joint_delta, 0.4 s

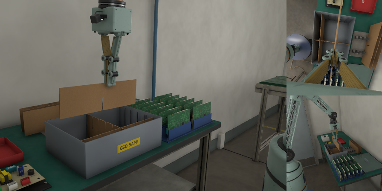R joints -19 21 116 2 42 -73, 635 211 996, 2 3 -100, 100 1 2, 2. Torso joints 24. Base. Camera -64 757 1160, 68 -70 -24, -71 -70 2

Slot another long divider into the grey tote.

R489475564514467500498
